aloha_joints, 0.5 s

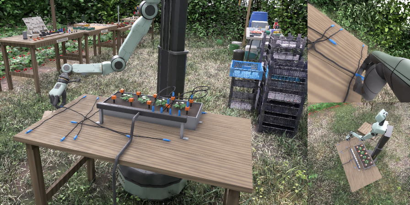R joints 16 25 66 36 -71 -63, 690 -41 788, 3 6 -100, 75 66 6, 0, tips 22 42 128, 25 66 131, 8 54 76, -13 51 67. Torso joints 685. Base. Camera 903 1667 1507, -43 -82 -38, -89 46 3
[0.279, 0.429, 1.146, 0.631, -1.231, -1.103, 0.00, 0.022, 0.042, 0.128, 0.025, 0.066, 0.131, 0.008, 0.054, 0.076, -0.013, 0.051, 0.067, 0.685, 0.000, 0.000, 0.000]

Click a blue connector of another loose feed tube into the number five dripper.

[0.378, 0.520, 0.941, 0.664, -1.183, -1.255, 0.00, 0.024, 0.050, 0.125, 0.026, 0.058, 0.126, 0.008, 0.053, 0.077, -0.013, 0.051, 0.068, 0.685, 0.000, 0.000, -0.001]
